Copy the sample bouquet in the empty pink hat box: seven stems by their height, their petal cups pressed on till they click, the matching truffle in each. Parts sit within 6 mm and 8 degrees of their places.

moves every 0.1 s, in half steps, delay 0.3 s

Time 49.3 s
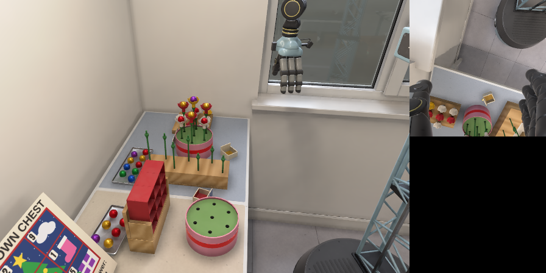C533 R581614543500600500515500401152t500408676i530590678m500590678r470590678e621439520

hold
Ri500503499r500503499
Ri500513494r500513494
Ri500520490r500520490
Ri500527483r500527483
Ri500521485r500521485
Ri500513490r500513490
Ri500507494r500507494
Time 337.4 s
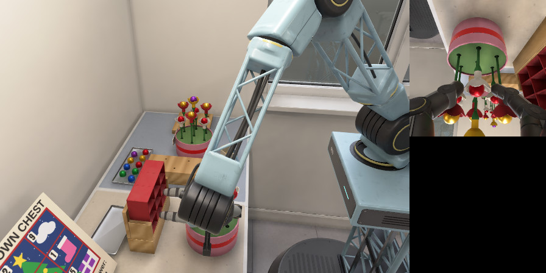C533 R507648394505574567401497511046t500464676i530625657m500533678r470624657e555515412

R500500500i500493506r500493506
R496500496r500493506
R494500494t500503499i500496503r500493505
R494500492r500496503
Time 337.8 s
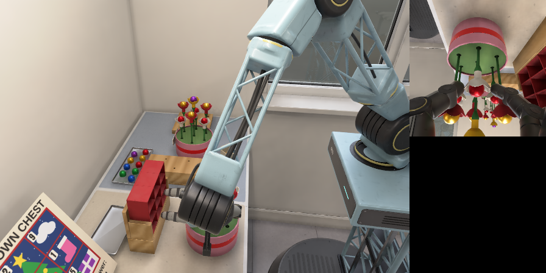C533 R507648394505574567401497511045t500465676i530619662m500533678r470620661e555515412

R496500494t500501500i500499500m500498500r500501499
Rt500500501i500502498m500499500r500505497
R498500500t500499500i500503498m500501500
Rt500499500i500502499
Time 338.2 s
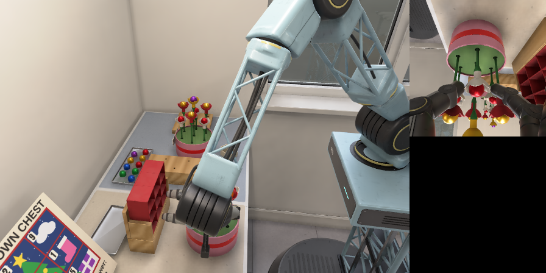C533 R506648393505574567401497511044t500465676i530615665m500533678r470613666e554516411

Rt500499500m500501500
Rt500498500m500502500
Rt500497500m500503500
hold
Ri500503497r500503498
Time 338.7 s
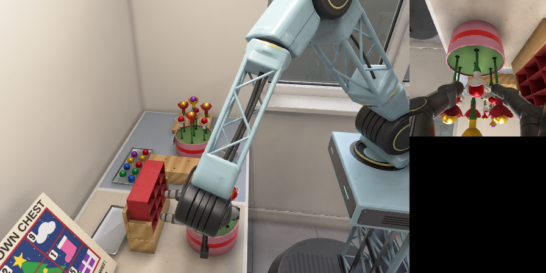C533 R505648393505574567401497511047t500463676i530617663m500534678r470618663e554516411

Ri500505495r500505496
Ri500506495r500505496
Ri500505496r500504496
hold
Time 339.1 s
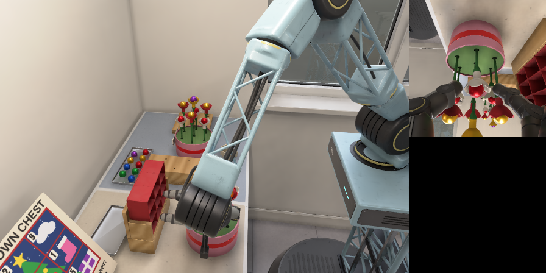C533 R505648393505574567401497511052t500461676i530618662m500537678r470620661e554516411

Ri500501499r500502498
hold
R500498496
R498494490
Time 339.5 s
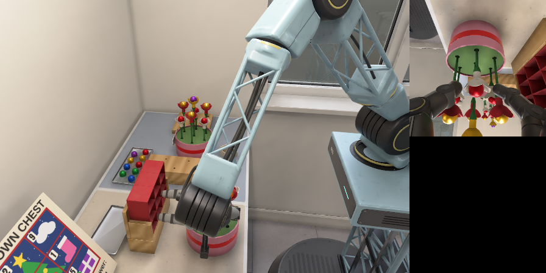C533 R505648393505574567401497511053t500461676i530624657m500537678r470624657e554516411

R498486482
R497478472
R495468458t500497500m500503500e502502490
R493458446t500494500m500507500e502502486
R491448440t500492500m500508500e506500482
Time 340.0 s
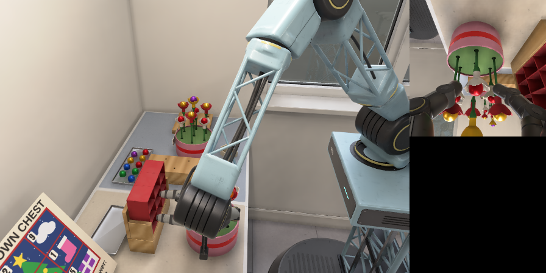C533 R505647391505574567401497511053t500461676i530624657m500537678r470625657e554516410

R491436436e510498478
R491430438e512498480
R493430444
R495440458
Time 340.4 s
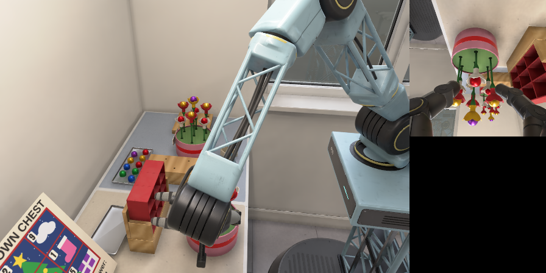C533 R504638380505574567401497511063t500456676i530624657m500542678r470625657e555516407

R497456470
R496476484
R498490494
hold
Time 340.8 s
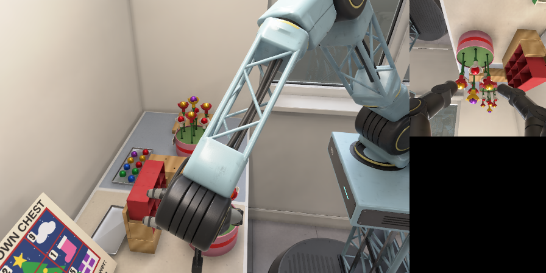C533 R502624368505574567401497511069t500453676i530624657m500545678r470625657e558515404

hold
hold
hold
hold
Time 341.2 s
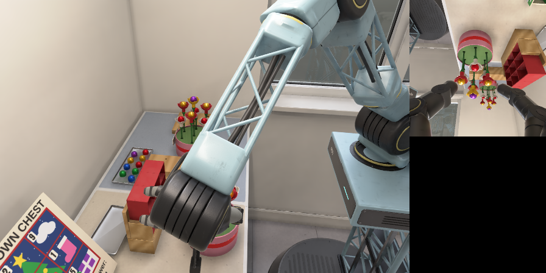C533 R502621366505574567401497511069t500453676i530624657m500545678r470625657e559515403

hold
hold
hold
hold
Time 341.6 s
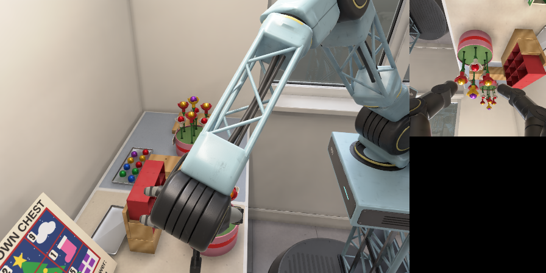C533 R502621366505574567401497511069t500453676i530624657m500545678r470625657e559515403

hold
hold
hold
hold
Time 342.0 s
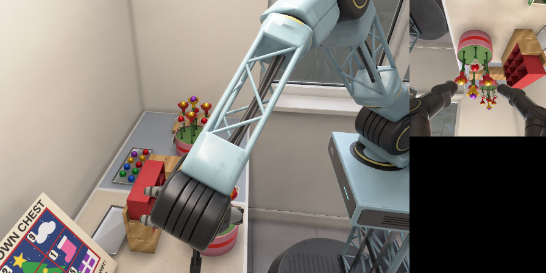C533 R502621366505574567401497511069t500453676i530624657m500545678r470625657e559515403

done
